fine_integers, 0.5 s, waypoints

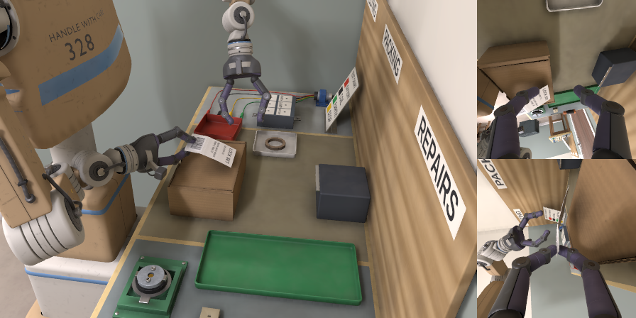R 257 65 935, 66 74 -13, -19 0 -98, 0, tips 0 -6 146, 0 7 146. L 372 160 960, 15 -46 -88, 99 -1 17, 56, tips 0 37 146, 0 -36 147. Base. Camera 487 -779 1463, -11 83 -55, 99 14 1
25659,6494,93500,-15599,7216,-4424,0,0,-561,14569,0,671,14602,37236,16036,96033,19362,18450,-2934,5633,0,3660,14576,0,-3633,14695,0,0,0

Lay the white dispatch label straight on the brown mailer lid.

25581,6406,91824,-15962,8205,-3454,57,0,212,14214,0,-474,14073,37078,9213,93730,19359,18454,-2914,5579,0,3590,14596,0,-3623,14702,25,2,1
